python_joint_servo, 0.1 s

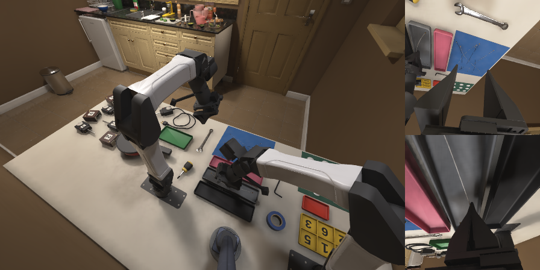R joints 67 18 106 37 77 -33, 194 57 21, -8 37 -93, -98 -22 0, 0. L joints 6 -2 88 82 70 -73, 349 254 196, 16 -35 -92, 98 18 10, 50. Camera -90 36 641, 59 30 -75, 46 -89 0
right.servo_j([1.176, 0.318, 1.850, 0.653, 1.351, -0.576])
right.gripper.move(0.000)
left.servo_j([0.098, -0.026, 1.535, 1.428, 1.228, -1.279])
left.gripper.move(0.050)

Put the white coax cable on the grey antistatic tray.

right.servo_j([1.176, 0.319, 1.856, 0.635, 1.349, -0.578])
right.gripper.move(0.014)
